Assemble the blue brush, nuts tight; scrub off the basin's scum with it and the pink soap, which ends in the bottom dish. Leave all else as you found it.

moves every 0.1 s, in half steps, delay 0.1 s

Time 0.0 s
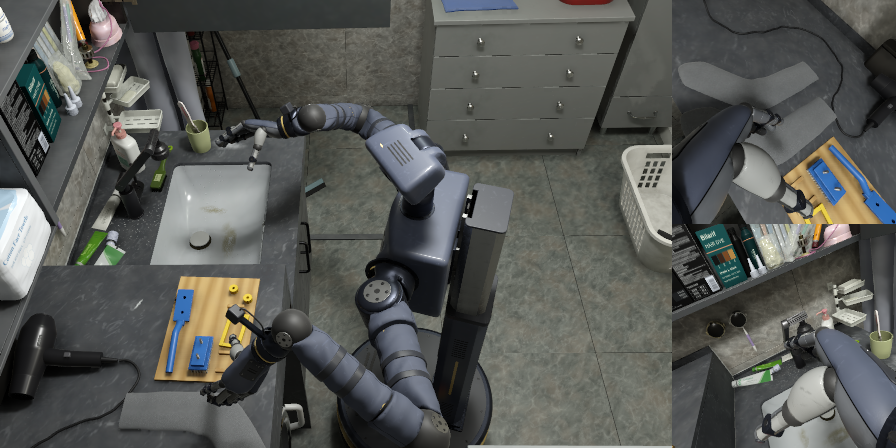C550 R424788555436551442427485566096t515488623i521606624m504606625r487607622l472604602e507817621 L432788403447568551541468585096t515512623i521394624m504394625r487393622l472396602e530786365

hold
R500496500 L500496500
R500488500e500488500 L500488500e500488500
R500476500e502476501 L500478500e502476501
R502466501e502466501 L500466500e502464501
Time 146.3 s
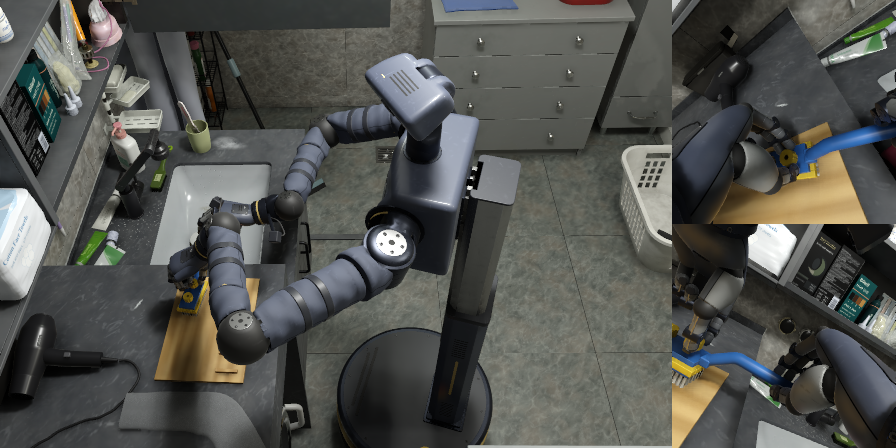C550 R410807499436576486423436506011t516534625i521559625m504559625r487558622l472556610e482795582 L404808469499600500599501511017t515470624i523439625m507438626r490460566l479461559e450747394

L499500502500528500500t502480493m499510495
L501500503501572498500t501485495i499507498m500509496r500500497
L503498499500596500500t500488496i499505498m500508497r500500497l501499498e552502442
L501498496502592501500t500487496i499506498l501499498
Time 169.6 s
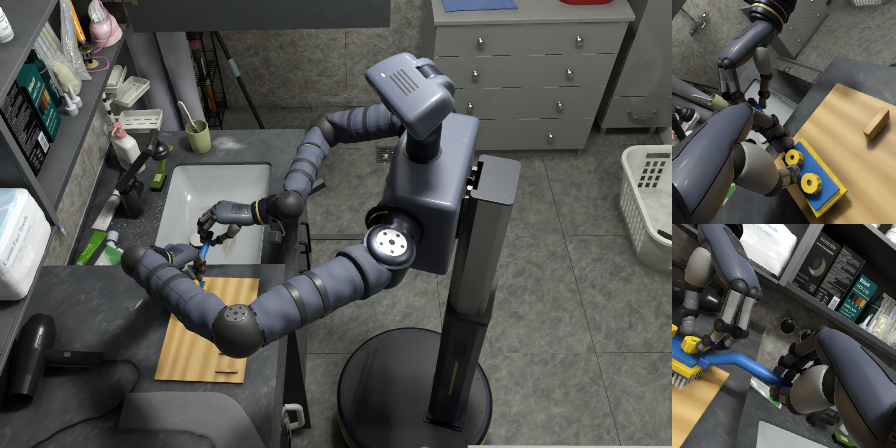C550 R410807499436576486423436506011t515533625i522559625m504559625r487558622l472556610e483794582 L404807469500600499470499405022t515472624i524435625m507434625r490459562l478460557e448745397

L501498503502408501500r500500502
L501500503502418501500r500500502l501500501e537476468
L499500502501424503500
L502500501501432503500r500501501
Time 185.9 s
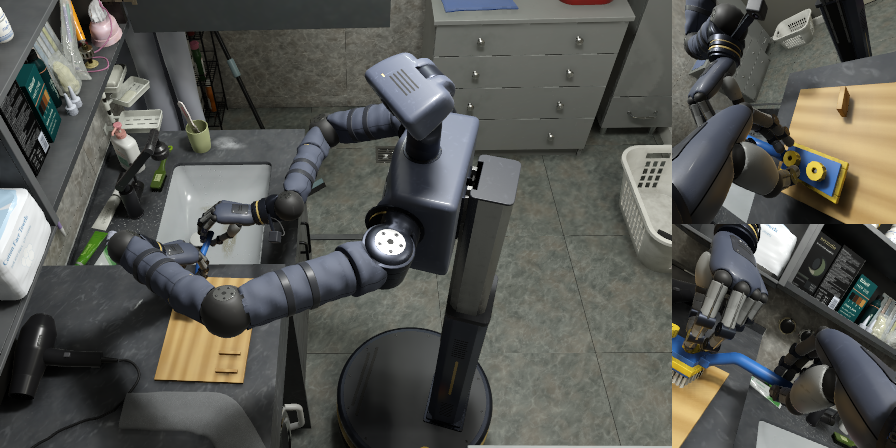C550 R410807499436576486423436506011t515533625i521559625m504559625r487557622l472556610e483794582 L404807468500600499427499431023t515473624i524434625m506434625r490460566l478461560e442746408

L502498501502392501500e559494417
L500498500502392501500
L499498502502400501500
L501500503502414501500e544482458
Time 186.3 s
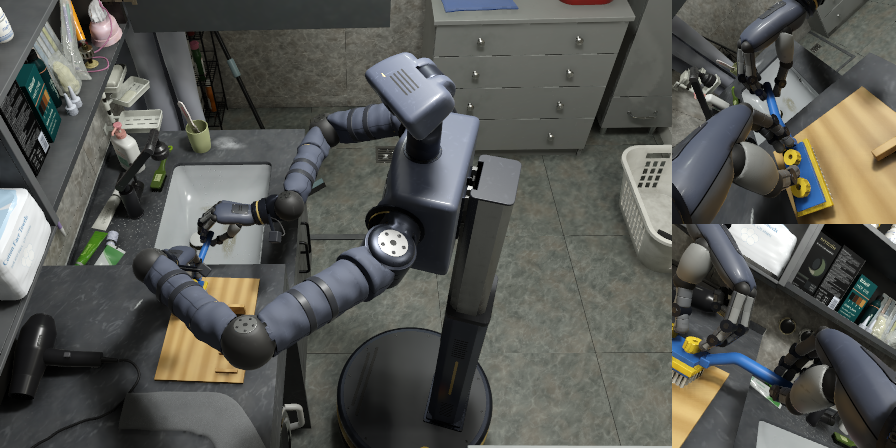C550 R410807499436576486423436505011t515533625i521559625m504559625r487557622l472556610e483794582 L404807468500600499497499400023t515473624i524434625m506434625r490460566l479461560e453745391

L501500503502422501500
L501498503502428501500
L501498503502432501500e516502484
L502500501500432500500e505522491
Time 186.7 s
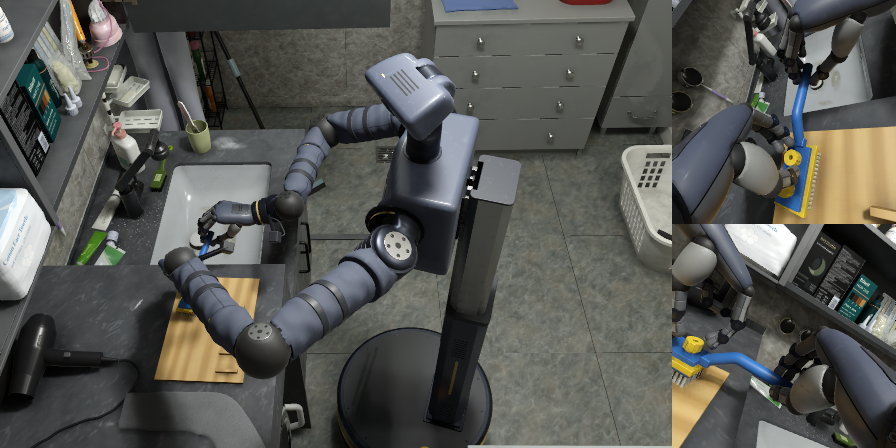C550 R410807499436576486423436506011t516533625i521559625m504559625r487557622l472556610e483795582 L404807469500600500551500414023t515473624i524434625m506434625r490460566l479461560e460741385

L500502500498430499500e497526497
L498500499500424500500e487530508
L497500501499418502500e478530514
L497506501500408500500
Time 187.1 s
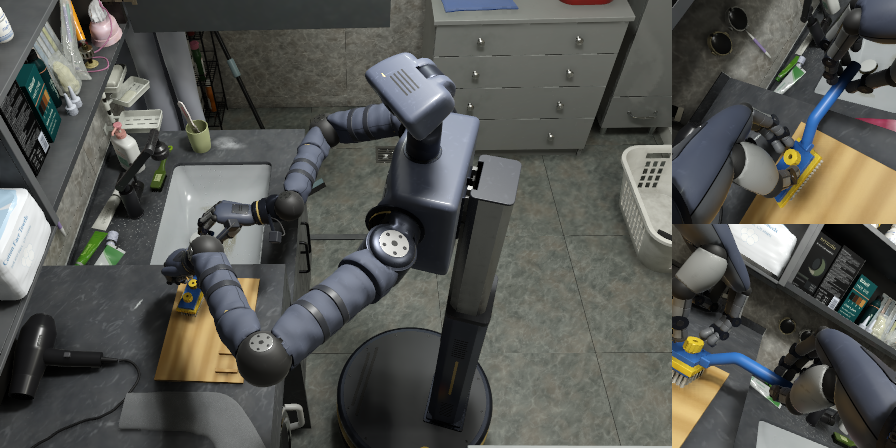C550 R410807499436576486423436506011t516533625i521559625m504559625r487557622l472556610e483794582 L404807468500600500588500452023t515473624i524434625m506434625r490460566l479461560e460746384

L499514502500402500500
L499510502499428502500
hold
L501502498498494499500
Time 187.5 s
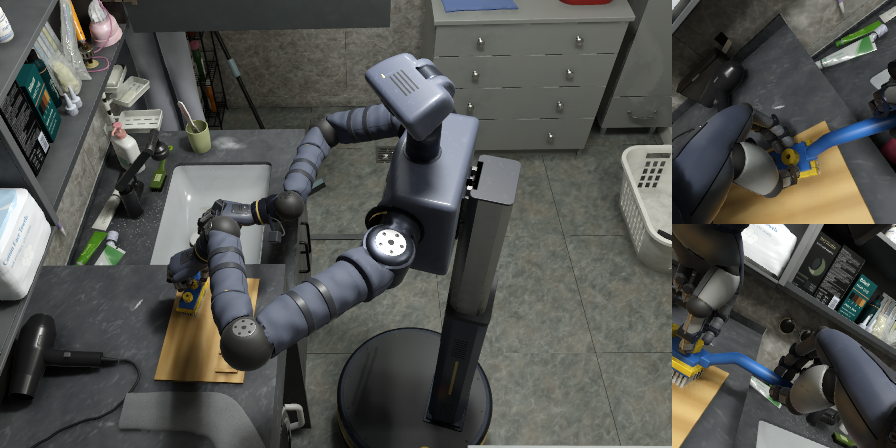C550 R410807499436576486423436506011t516533625i521559625m504559625r487557622l472556610e482795582 L404809469499600501600501507023t515473624i524434625m506434625r490460566l479461560e452748392

hold
hold
hold
hold
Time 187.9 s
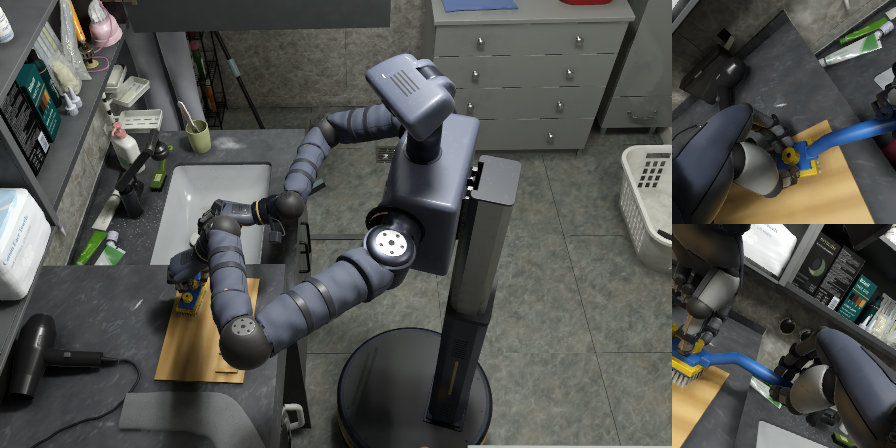C550 R411807499436576486423436506011t516533625i521559625m504559625r487557622l472556610e482795582 L404809468499600500600501508023t515473624i524434625m506434625r490460566l479461560e451748393

L499502502
hold
Rt500519493r500498500
hold
hold
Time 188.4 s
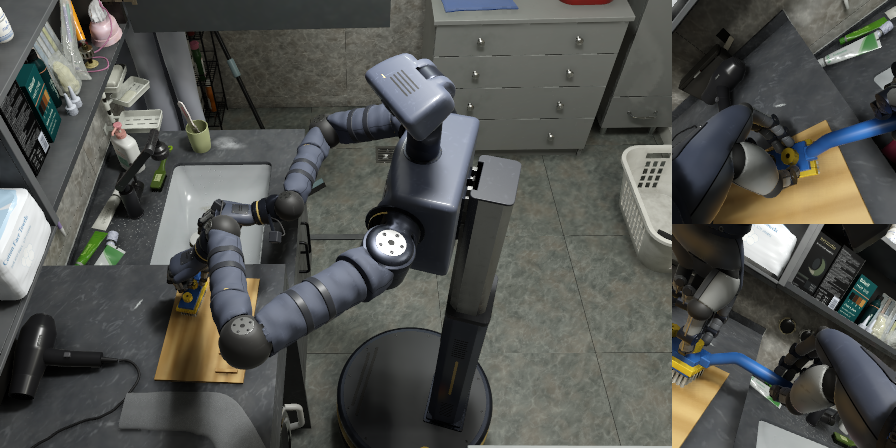C550 R410807499436576486423436506011t515534625i521559625m504559625r487557622l472556610e482795582 L404809469499600500600501507023t515473624i524434625m506434625r490460566l479461560e451748393

L497502503
L497504503501498498500t500497500i500504500m500504500
Rr500497499 Li500505500m500505500
Lt500497500i500505500m500505500
Lt500497500i500505500m500505500
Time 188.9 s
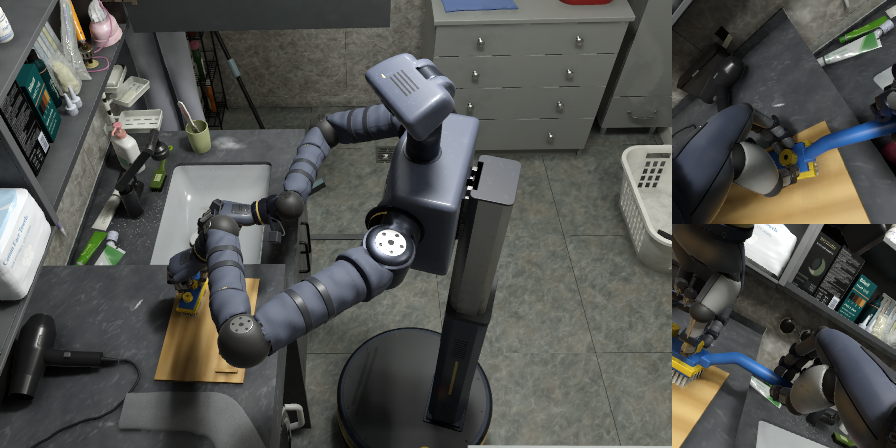C550 R410807499436576486423436506011t515534625i520559625m504559625r487557622l472556610e482795582 L404810469500600500600500508019t515471624i524437625m506437625r490460566l479461560e451748394

Lt500502500i500505500m500500499
Li500505500m500500499
Lt500494499i499503499m500504499
Lt502479494i498507497m499510497r500500498l500500498
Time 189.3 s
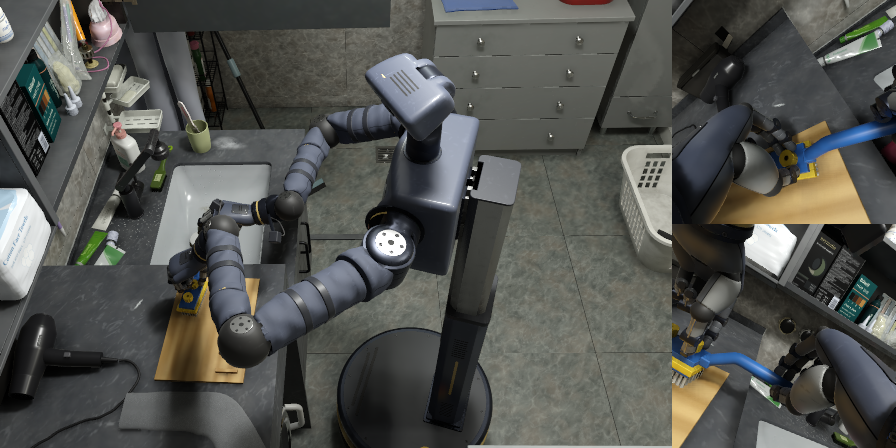C550 R410807499436576486423436506011t515534625i520559625m504559625r487557622l472556610e482795582 L404810469500600500600500508017t515472624i524442626m506439625r490460566l479461560e451748394

L500500500t502478494i498508496m499511496r500500497
Lt502477493i498511496m499511495l501500497
Lt502477491i498511495m499512494r500500497
Lt502476491i498512495m500513494r500500497l501499497
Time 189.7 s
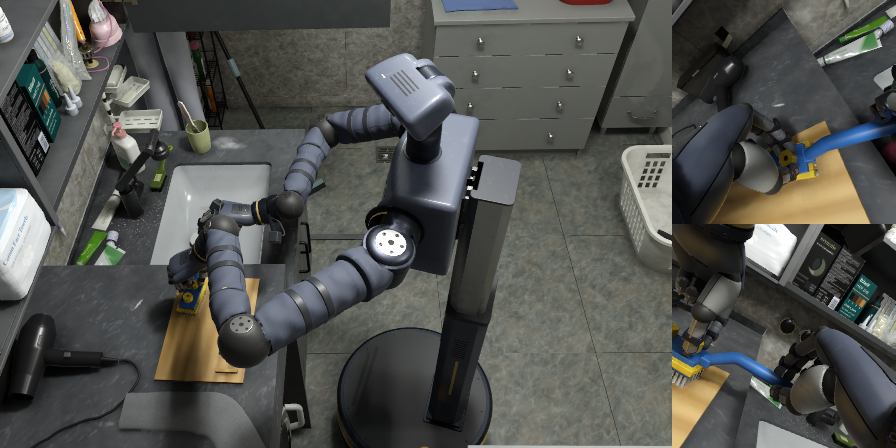C550 R410807499436576486423436506011t515534625i520559625m504559625r487557622l472556610e482795582 L404810469500600500600500508012t516469624i524443625m506441625r490460563l479461557e451748394

hold
L500500500500508500500m500513494r500500497l500500498
L500500500500544500500t501476491i498511496l500500498
L502500501500574500500r500499497l500500498
L503498499502558501500t499473490i497513495m499514494l500499498
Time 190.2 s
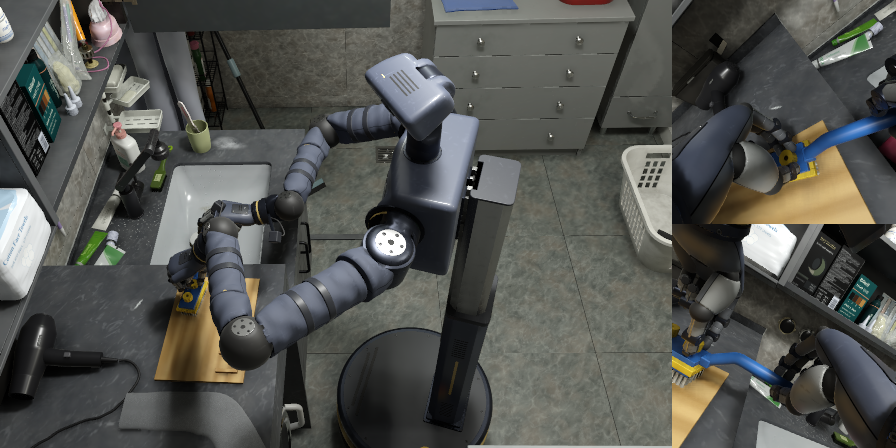C550 R410807499436576486423436506011t515533625i520559625m504559625r487557622l472556610e482795582 L403810469501600500600499495012t517469624i524443625m507442625r490460560l479460554e453749391

Lt497471488i496515494m499515493r500499498l500499498
Lt496468486i496517493m499516492r500499498
Rm500498500r501496499 Lt495468486l500499499
Lr499499499l500499499
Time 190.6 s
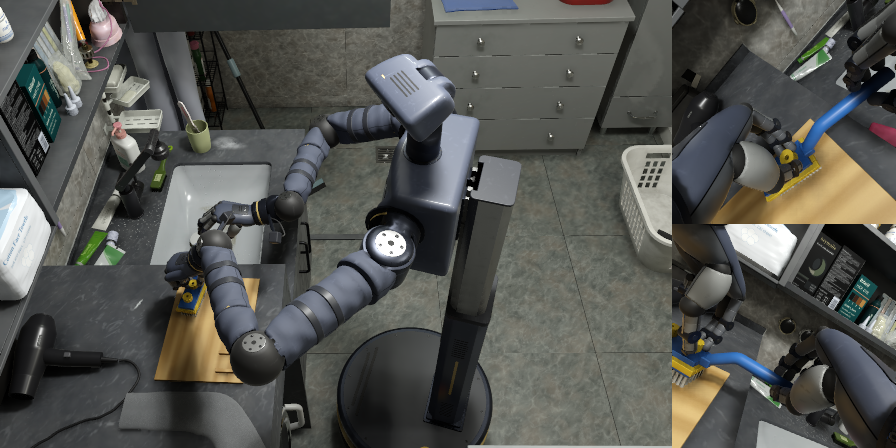C550 R410807499436576487423436506011t515533625i520559625m504559625r487557622l472556610e482795582 L404810469500600500596500471010t521468624i524443625m507442625r490459557l479459552e457750387

Lt493468485i496515493r499498499
hold
L500500500499510502500
L499500502499526502500
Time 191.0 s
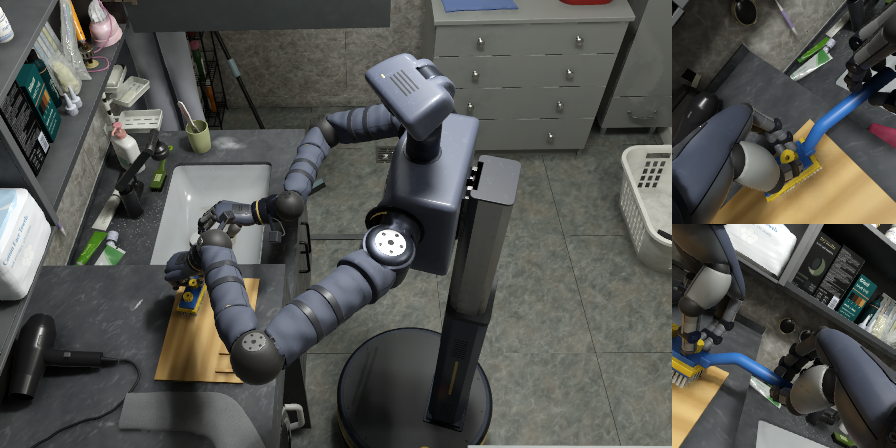C550 R410807499436576487423436506011t515533625i520558625m504559625r487557622l472556610e483795582 L404810469501600500596500471010t522468624i525444625m509442625r490457556l478458551e457750387

L501498503500528500500
Lt492468485i496514494
hold
hold
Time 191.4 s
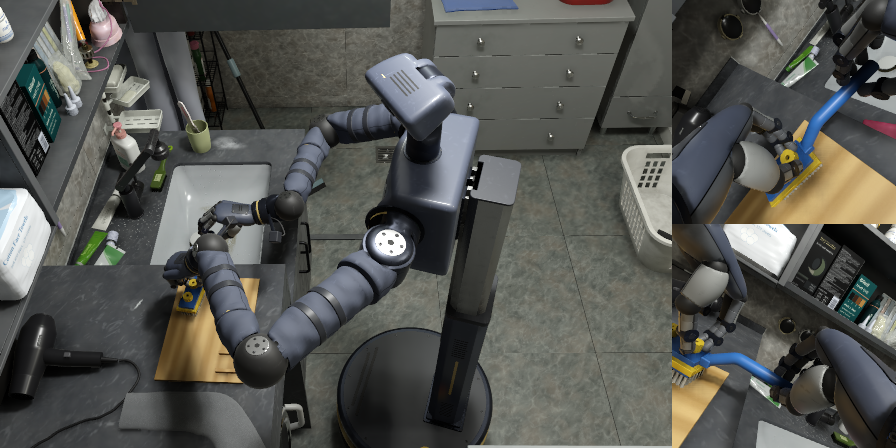C550 R410807499436576487423436506011t515533625i520558625m504559625r487556622l472556610e482795582 L403810469500600500591500458010t522468624i525444625m509442625r490457556l478458551e458750385

Rt501515495i500490496m500499499r500497499 Lt494475490i496510496m497512494
Rt500505499i500496499m500499500r500499500 Lt497491498i498503499m499504498
Rt500499500i500501500m500501500r500501500l500501500 Lt500501500i500499500m500499500
Rt500498500i500502500m500502500r500503500l500503500 Lt500502500i501498500m501498500
Rt500497500i500504500m500504500r500504500l500504500 L500500500t500503500i501498500m501497500
Rt500496500i500504500m500505500r500505500l500505500 Lt499504500i500497500m501496500
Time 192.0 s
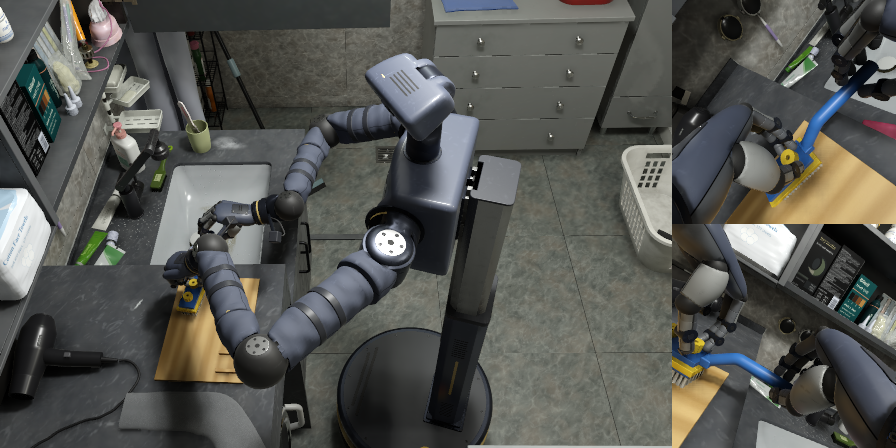C550 R410807499436576487423436506014t515531625i520560625m504560625r487558622l472557610e482795582 L404810469500600500590500457014t522470624i526441625m508441625r490457556l478458551e458750385

Rt500490499i500511500m500511500r501513499l500514500 Lt496505500i500492500m500492500r500502504l500502504
Rt500493499i500509500 Lt494504500i498493500m498493500r500501504l500501503
Rl500511500 Lt495500500m498496500r500502507l501502506
Rr500503500l501504499 Lt496498500
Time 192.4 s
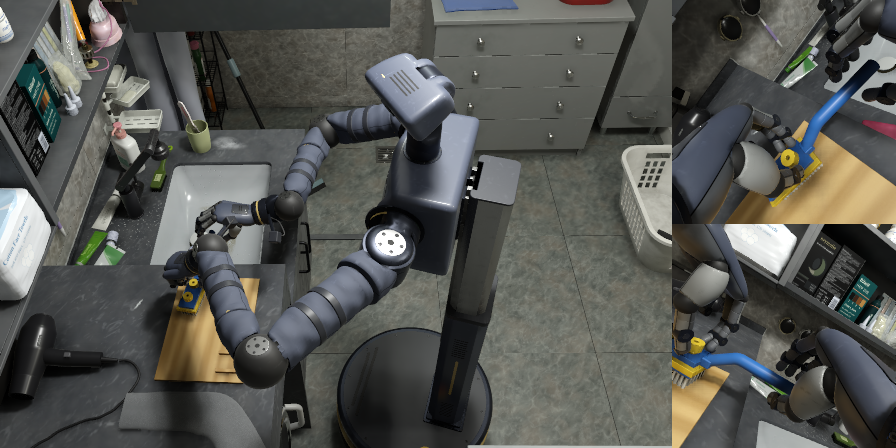C550 R410807499436576486423436506031t515523624i521569625m504569625r488569622l472570610e482795582 L404810469500600500590500457026t519475624i526435625m508433625r490459559l478460553e458750385

R502498501t500497500i500503500m500503500r500503500l501504500 L500496500m499501500r500500504l500500503
R513486505r500503500l500503500 L500482500r500500502l500500502
R527470507l500503500 L501466498500498500500r500500502l500500502
R542452519i500501500 L499458485500484500500e509480493
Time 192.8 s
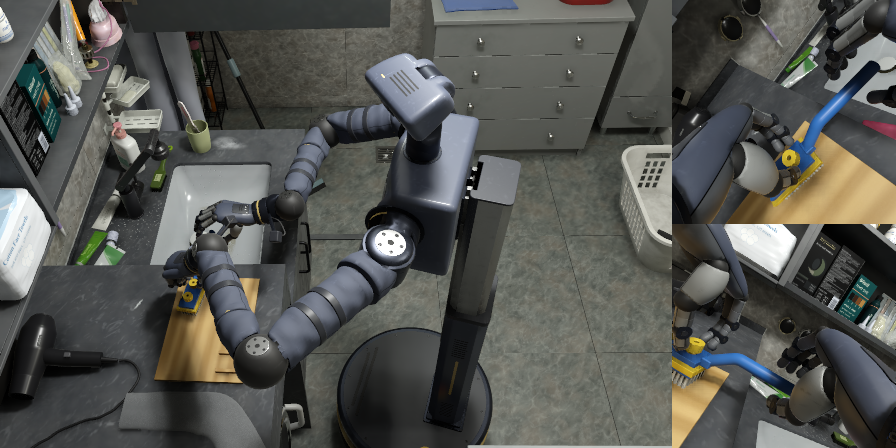C550 R411806499436576487423436506038t515520624i521573625m504573625r488573622l473576610e483795583 L403808469500600500590500457025t515473624i524433625m506433625r490459564l478460558e459750385

R553442536502500501500 L498464470500468500500r500500502
R550448568506498500500e521466567 L497478467500466500500
R544464598510498497500e539460594 L499492474498472499500
R537472619512498496500e560458608 L498498489498484499500
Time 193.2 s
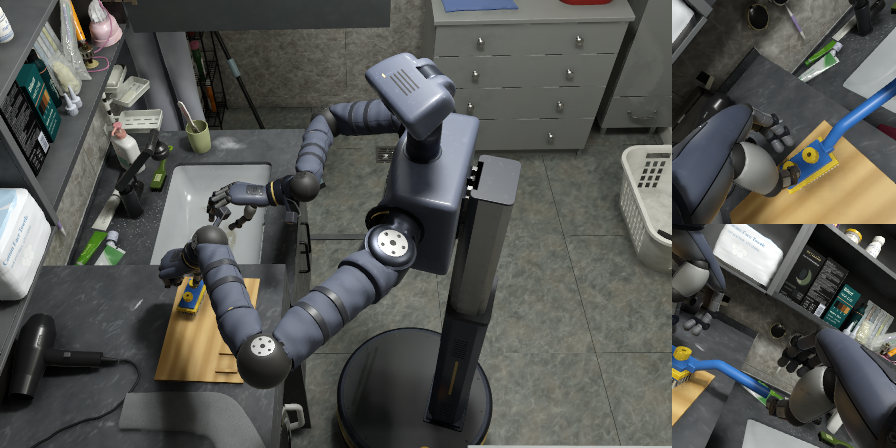C550 R421795507436576488424436504040t515519624i521574625m504574625r488575622l473577609e485790591 L403801464500600501597500474025t515473624i524433625m506433625r490459566l478461559e460747383

R535476625512498496500e577456612 L498500499
R534478626512496496500e595452610
R535476623514496496500e607448601 L501500498500500500500
R536476621514498496500e617444590
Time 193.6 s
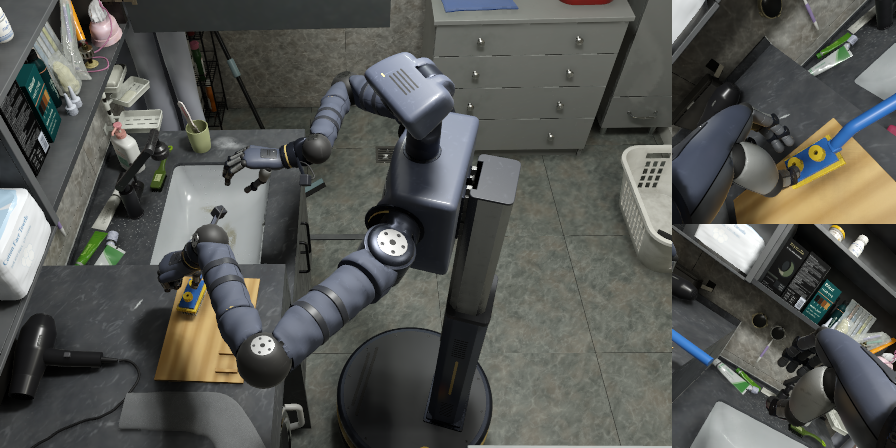C550 R429790533438578493422438497040t515519624i521574625m504574625r488575622l473577609e501781614 L402801462500600500598500481025t515473624i524433625m506433625r490459566l478461559e460747384

R536476621512498496500e629442575
R533478618512498496500e635446562
R529480610510498497500e629448543
R523486584507498498500
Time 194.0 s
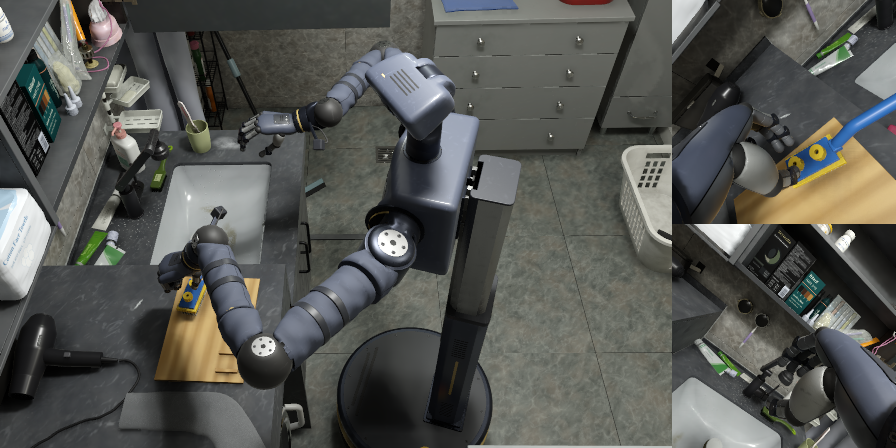C550 R437785559440580500420440489040t515519624i521574625m504574625r488575622l473577609e528769631 L402801462500600500598500481025t515473624i524433625m506433625r490459566l478461559e461747383

R515490554505500498500 L500500500
R506494525
hold
hold
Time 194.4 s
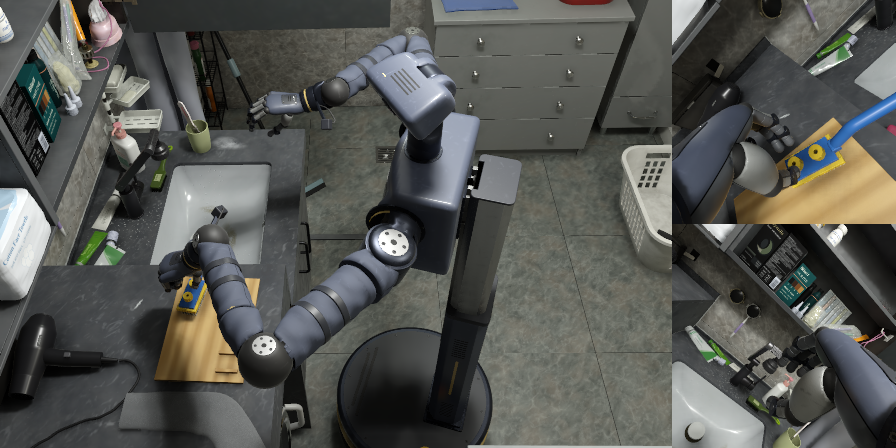C550 R441782572441581502420442487040t515519624i521574625m504574625r488575622l473577609e543763634 L403801462500600500598500481025t515473624i524433625m506433625r490459566l478461559e460747383

hold
hold
hold
hold
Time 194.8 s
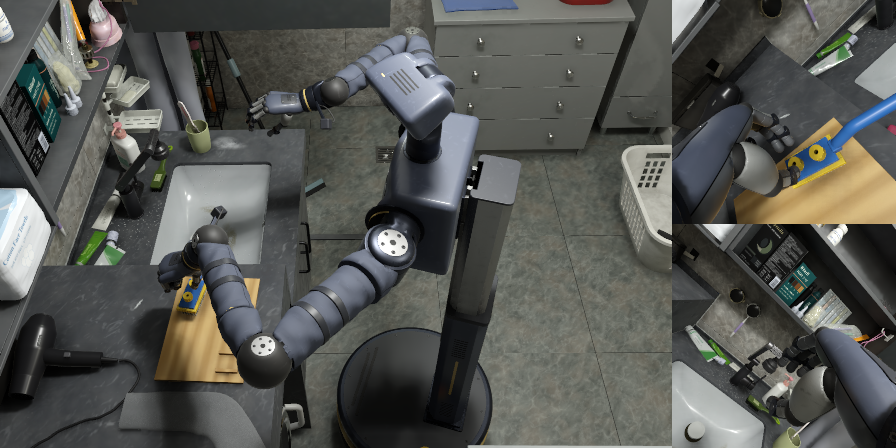C550 R441782572441581502420442487040t515519624i521574625m504574625r488575622l473577609e543763634 L402801462500600500598500481025t515473624i524433625m506433625r490459566l478461559e460747383

L501498498
hold
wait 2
Lt500501500i500498500
Lt499509502i500489503m500494502r500500503l501501501
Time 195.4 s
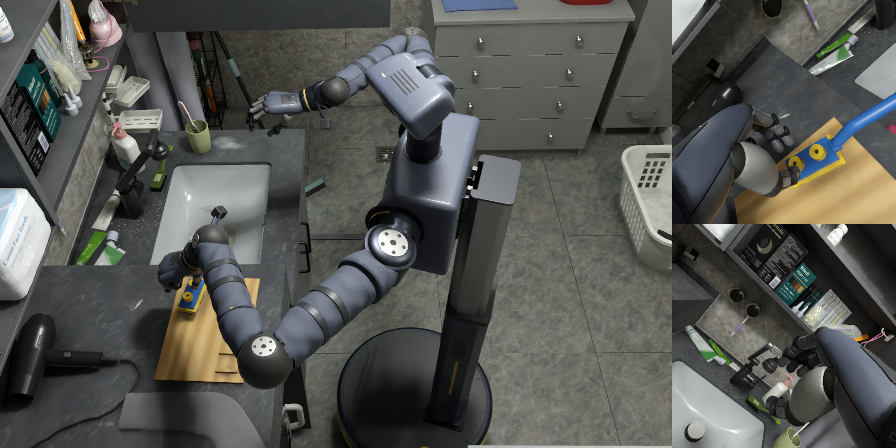C550 R441782572441581502420442487040t515519624i521574625m504574625r488575622l473577609e543763634 L403801462500600500598500481025t515473624i524433625m506433625r490459566l478461559e461747383

Lt499523502i499477503m499481503r499499525l502504513
Lt500530500i498467499m498473502r497473551l499491538
Lt501530497i497475497m498472500r497441551l494460547
Li498484496m499480498r499441530l492433529
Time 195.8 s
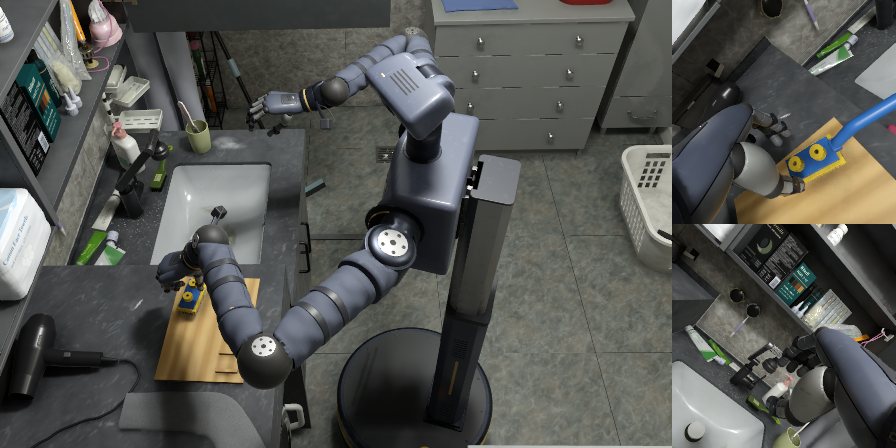C550 R441782572441581502420442487040t515519624i521574625m504574625r488575622l473577609e543763634 L403801462500600500598500481064t514493627i523411628m506417628r489459592l480464574e461747383

Lm499486498r500458506l494447509
Lm500493498r501485498l498470493
Lr500492499l500490495
Re504490499 L500504500t500488501i500507500m500508499r500509499l501505502e499490504
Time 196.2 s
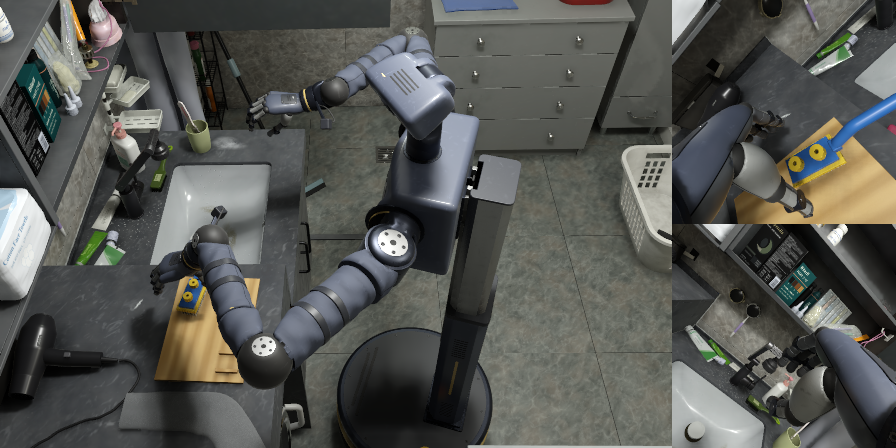C550 R441782572441581502420442487040t515519624i521574625m504574625r488575622l473577609e543763634 L403801462500600500598500481096t515511623i521397625m504395626r488397622l472401605e461747383

L500512500t500485501i500511500m500511500r500511500l501506503
L501518503t500486501i500512500m500512500r500511500
L501520503t499491500i500510500m500512500r500505500l500506503
L499518502500502500500i500505500m500505500r500505500l500507503
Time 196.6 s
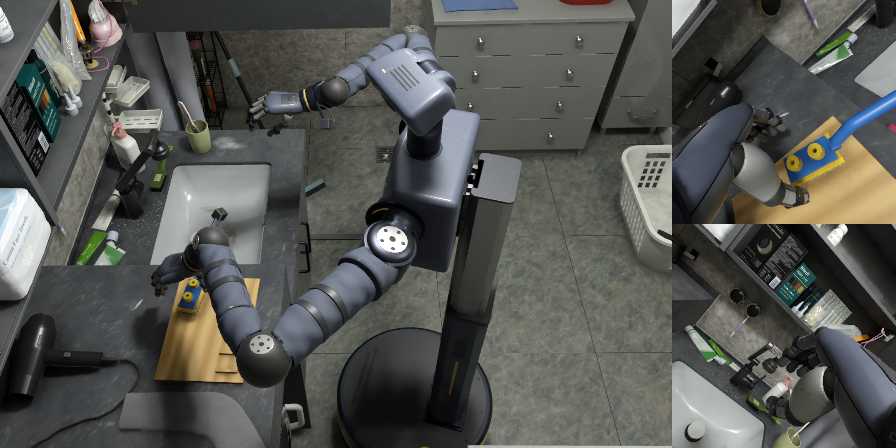C550 R441783572441581502420442487040t515519624i521574625m504574625r488575622l473577609e543762634 L403803462500600500598500481077t516498625i521407625m504404625r488406622l473404606e460746384

L500518500i500504500m500505500r500505500
L500518500t500497500i500501500m499500500r500505500
L502518501t501490500i500504500m500502500
L500522500t500499500i500502500m500501500
